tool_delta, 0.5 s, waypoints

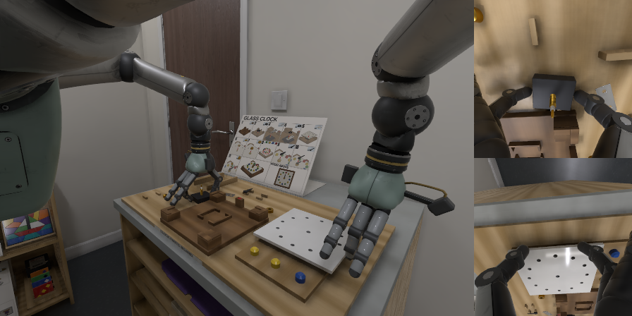R 228 241 374, -10 99 10, -71 0 -70, 72, tips 0 -46 145, 23 103 129, 0 44 147, -23 103 129. L -113 280 680, -1 100 -1, 81 1 59, 59, tips 0 39 137, 23 -103 129, 0 -38 139, -23 -103 129. Base. Camera 303, 0 22 98, 100 0 0

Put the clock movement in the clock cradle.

R500500500500500500501t500500500i500500499m500501500r500500499 L500499502501500500479t500495495i500500500m500506494r500500500 B500500500
